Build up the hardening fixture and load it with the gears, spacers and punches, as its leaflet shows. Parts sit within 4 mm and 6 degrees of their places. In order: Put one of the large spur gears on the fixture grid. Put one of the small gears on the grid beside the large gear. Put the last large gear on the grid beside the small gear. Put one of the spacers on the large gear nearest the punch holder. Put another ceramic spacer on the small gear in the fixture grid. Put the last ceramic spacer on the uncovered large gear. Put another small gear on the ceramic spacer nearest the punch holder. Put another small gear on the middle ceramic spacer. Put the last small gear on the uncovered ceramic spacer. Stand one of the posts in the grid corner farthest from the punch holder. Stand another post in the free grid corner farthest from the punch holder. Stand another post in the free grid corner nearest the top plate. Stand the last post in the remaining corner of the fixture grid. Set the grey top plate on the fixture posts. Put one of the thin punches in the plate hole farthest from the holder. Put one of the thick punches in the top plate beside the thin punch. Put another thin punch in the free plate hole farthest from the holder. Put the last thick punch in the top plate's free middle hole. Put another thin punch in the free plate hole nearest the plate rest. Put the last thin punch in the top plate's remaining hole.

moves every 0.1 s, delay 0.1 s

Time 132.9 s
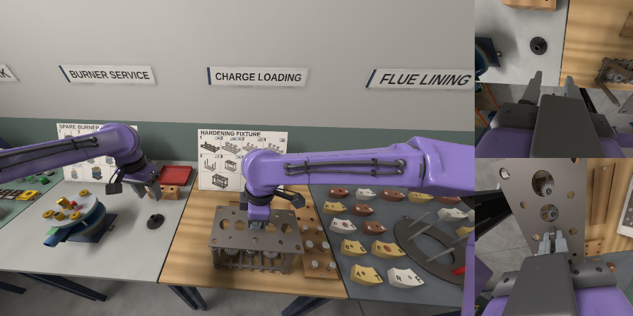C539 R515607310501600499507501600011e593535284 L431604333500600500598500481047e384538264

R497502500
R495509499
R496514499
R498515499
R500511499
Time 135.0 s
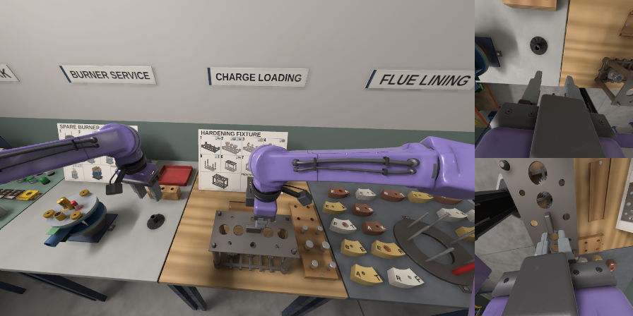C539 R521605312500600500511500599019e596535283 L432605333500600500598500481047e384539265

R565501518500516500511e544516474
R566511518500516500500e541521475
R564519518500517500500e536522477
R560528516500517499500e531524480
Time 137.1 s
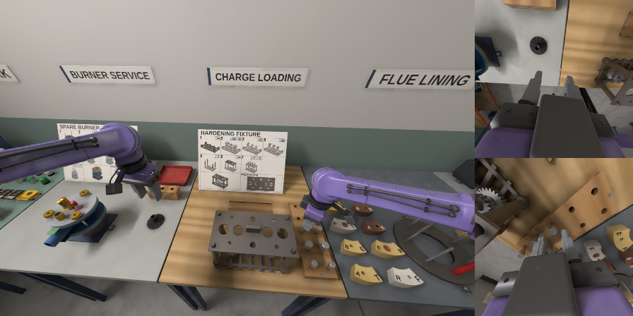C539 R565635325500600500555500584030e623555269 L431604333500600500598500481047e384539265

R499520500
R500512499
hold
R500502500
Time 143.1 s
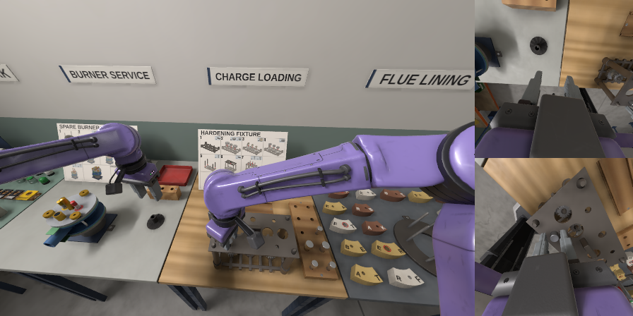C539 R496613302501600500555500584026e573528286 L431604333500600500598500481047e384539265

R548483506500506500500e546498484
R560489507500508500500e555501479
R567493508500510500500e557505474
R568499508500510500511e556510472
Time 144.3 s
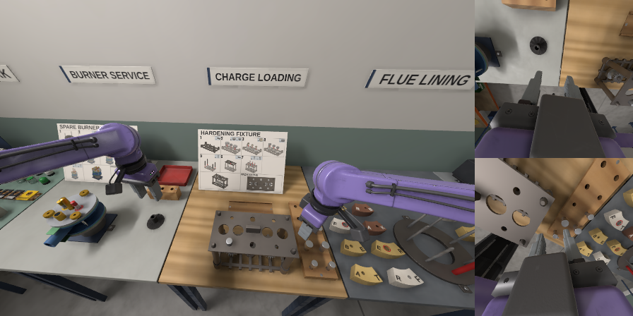C539 R556616310499600500578501562037e622542260 L431604333500600500598500481047e383539265

R517537502500505499500
R507525501
R502514500
hold
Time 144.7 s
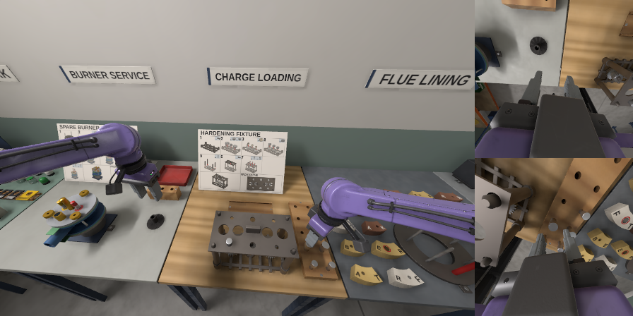C539 R564630310500600500583500556037e626549259 L431604333500600500598500481047e383539265

hold
hold
R499512500
R498522500
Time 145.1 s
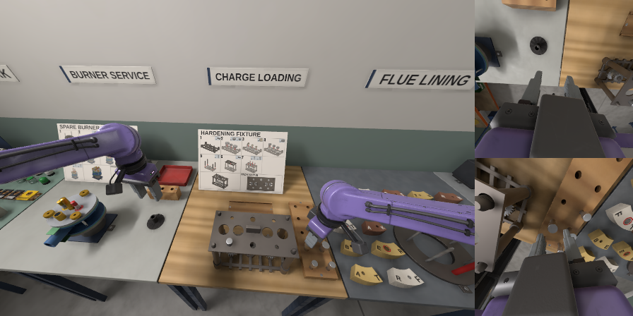C539 R565631310500600500583500556037e626550260 L431604333500600500598500481047e384539265

R498529500
R499526500
R500519500
R500511500
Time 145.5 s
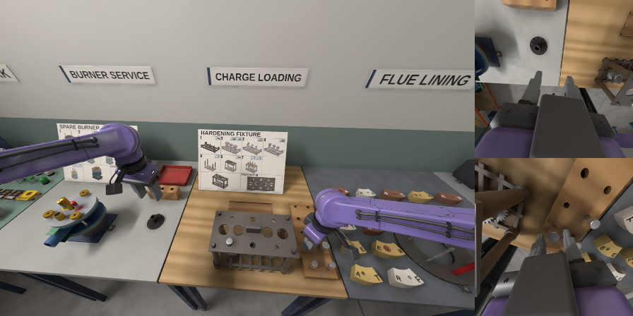C539 R564641310500600500583500556037e625551263 L431605333500600500598500481047e384539265

hold
hold
R500500499
R500500499500500500463e502504499
hold
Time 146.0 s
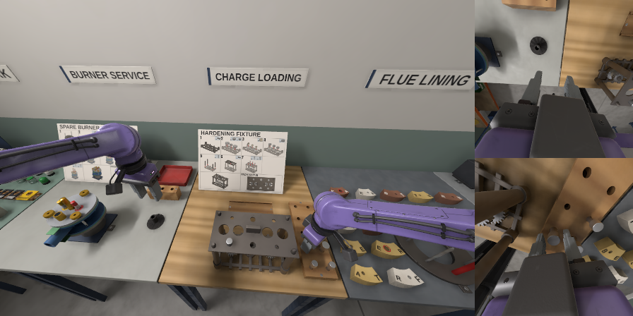C539 R564643310500600500583500556037e625552264 L431605333500600500598500481047e384539265

hold
hold
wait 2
R500490500
R500479500
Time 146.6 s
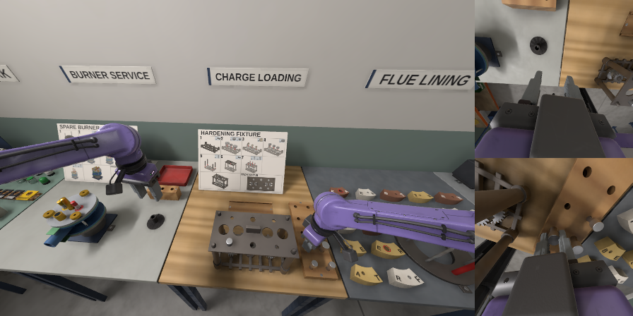C539 R564643310500600500583500556022e625553264 L431605333500600500598500481047e384539265

R500469500
R500464500
R498459500500501500500e500488488
R496454499499502500500e499486489
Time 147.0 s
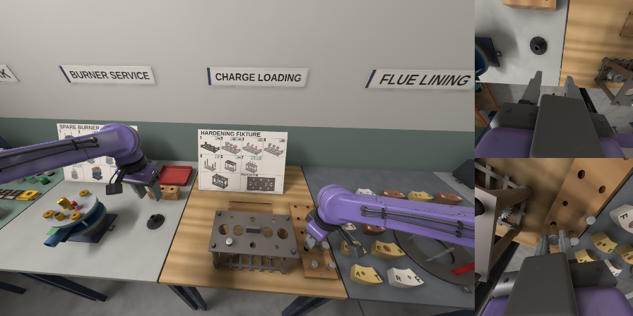C539 R564634310500600500583500556022e626550261 L431605333500600500598500481047e384539265

R488449498499505500500e493479492
R480446496500508500500e486471496
R468447494500510500500e479465501
R460451492500511500500
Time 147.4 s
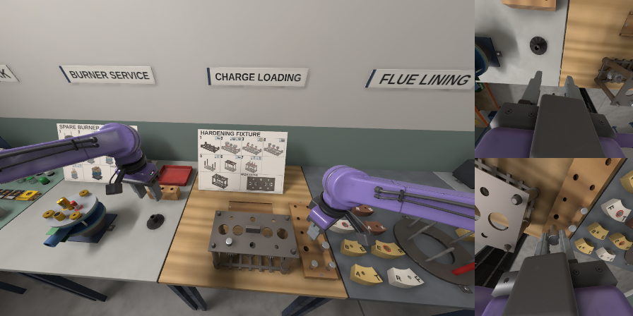C539 R560616310500600500586500552022e623543257 L431604333500600500598500481047e383538265

R453458491500511500500
R449465491500511500500
R445471490500511501500e459467512
R442477489500511501500e456470513
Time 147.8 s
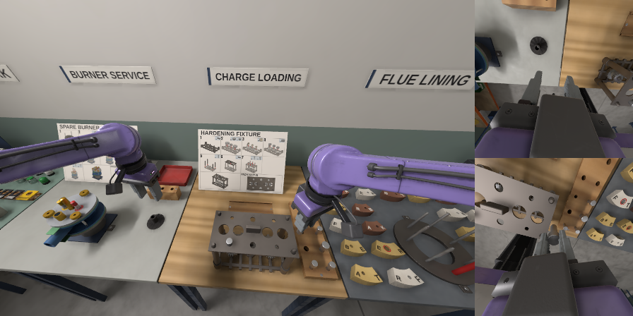C539 R545600307501600500592499540022e612529259 L431604333500600500598500481047e384538265

R440486488500511501500e453474514
R441495488500511501500e451477514
R448506490500509501500e456485514
R460514492500507501500e464492514
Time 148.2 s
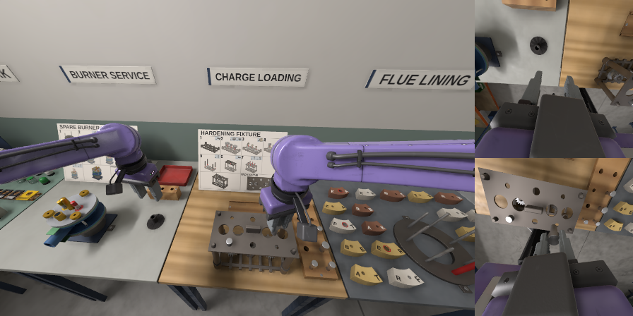C539 R525594303500600500596500527022e596519264 L431605333500600500598500481047e384539265

R475518495
R488517498500502501500
R496512499
R499507500
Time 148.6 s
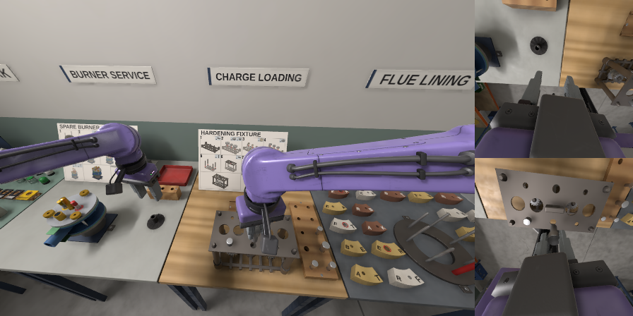C539 R514600300500600500598500521022e586516268 L432604333500600500598500481047e384539265

hold
hold
hold
hold
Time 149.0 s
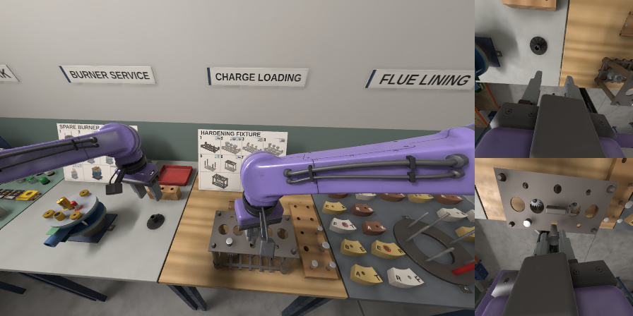C539 R513601300500600500598500521022e585517269 L431604333500600500598500481047e384539265

hold
hold
R501508500
R501517500
R501524499
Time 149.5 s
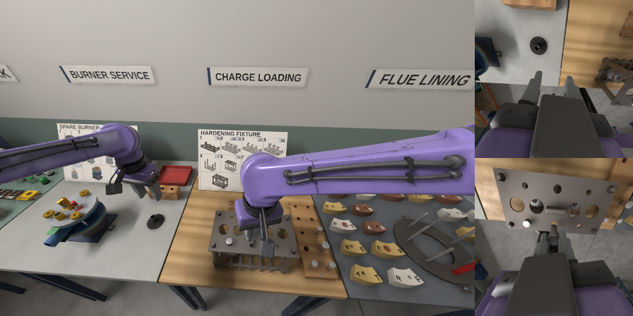C539 R513603300500600500598500521022e585517269 L431604333500600500598500481047e384539265

R501525500
R501526500e495507512
R501526500e495508513
R500521499
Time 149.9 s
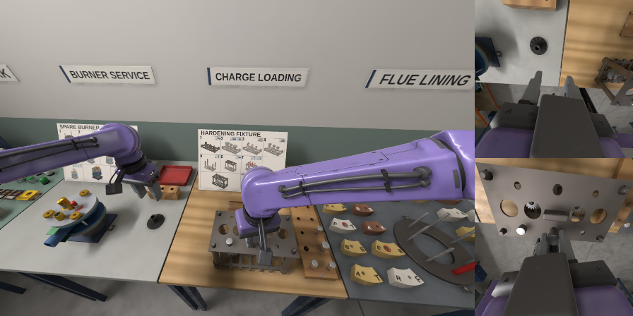C539 R514612300500600500598500521022e583518272 L431604333500600500598500481047e384539265

R500513500
hold
hold
R500500499
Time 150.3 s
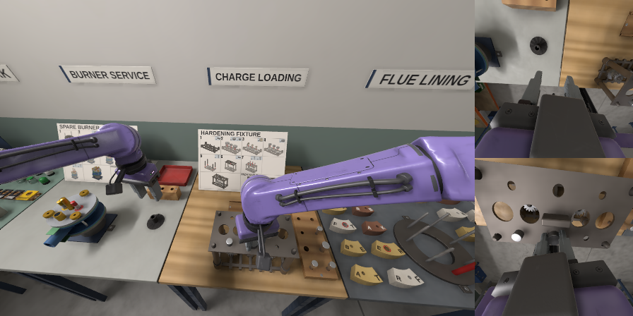C539 R514617300500600500598500521022e582520275 L431605333500600500598500481047e384539265

hold
hold
R500500500500501500510
hold
hold
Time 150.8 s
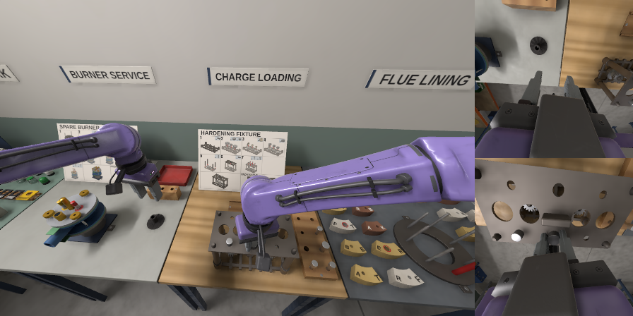C539 R514617300500600500598500520032e582520275 L431605333500600500598500481047e384539265

hold
R500498500
R500490500
R501482500
R508479503500499500500
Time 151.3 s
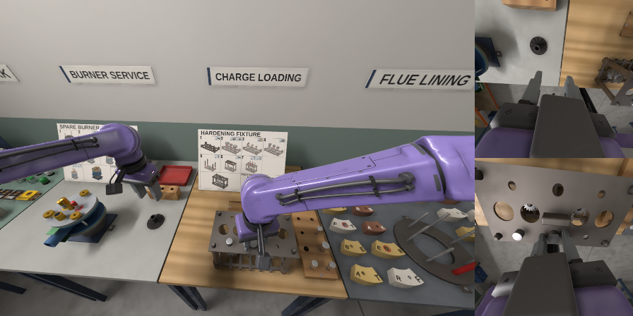C539 R514615300500600500598500520032e582520274 L431605333500600500598500481047e384539265

R517482506500498500500
R534489512500495500500e533508491
R548495517500493500500e543515490
R558501520499491500500e549521489
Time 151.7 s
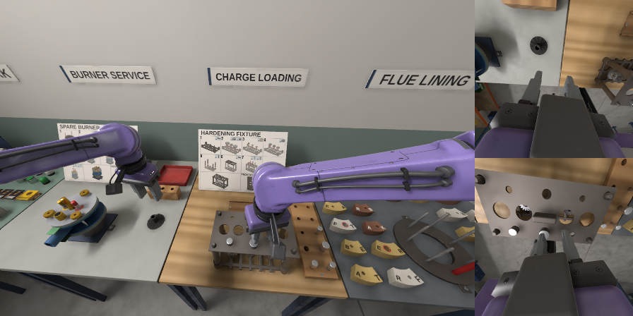C539 R521609303499600500597501523032e589519271 L432605333500600500598500481047e384539265

R561505522500490499500e547524488
R562509522500489499500
R561512522500489499500
R561515521500489499500
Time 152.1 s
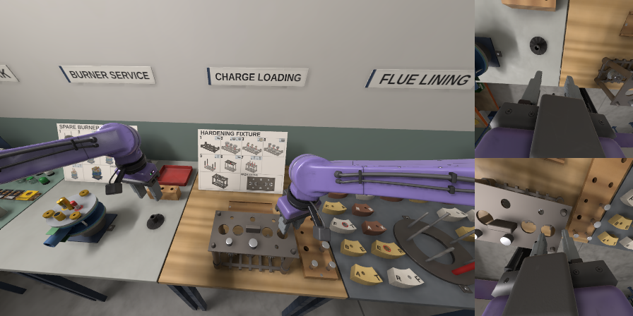C539 R542611311499600500594501535032e606527266 L431604333500600500598500481047e384539265

R560518521500489499500e534531487
R560522521500489499500e531533488
R558526521500490499500e527533490
R552530519501491499500e521530492
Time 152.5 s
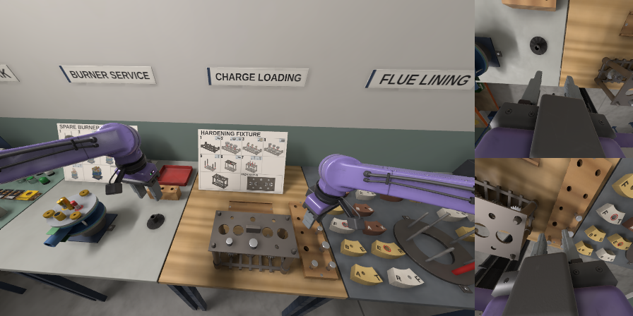C539 R564618319499600499588501548032e619538261 L431604333500600500598500481047e384539265

R543533516501492499500e516526495
R529530510500494499500e509519500
R517523506e504512503
R507514503
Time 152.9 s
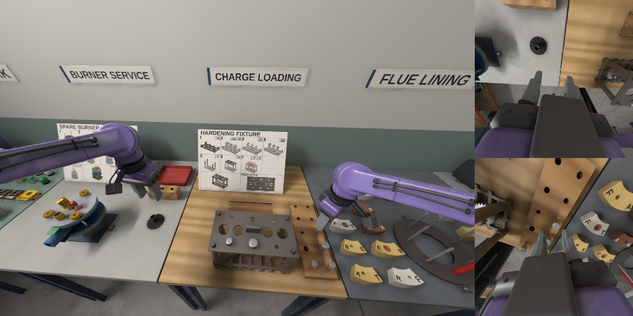C539 R578628324499600499583501555032e625548259 L431604333500600500598500481047e383539265

R502507501
R500503500
hold
hold
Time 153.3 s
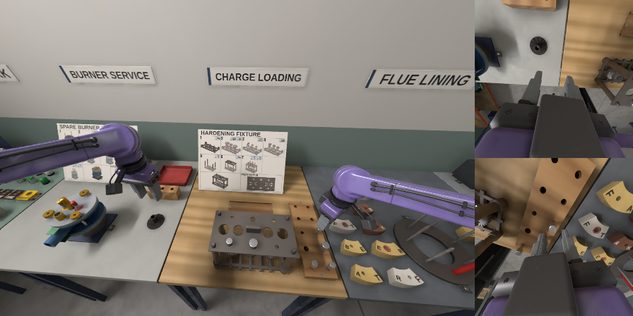C539 R579631324500600499583500556032e626550260 L431604333500600500598500481047e384539265

hold
R498511500501499500500
R497522500
R498528500
R499527500
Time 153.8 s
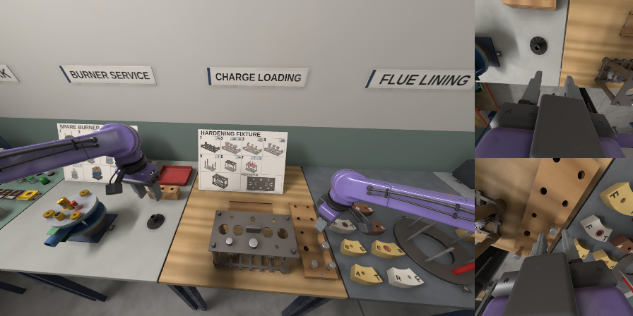C539 R578636324500600500583500556032e626551261 L431604333500600500598500481047e384539265

R500519500
R500512500
hold
hold
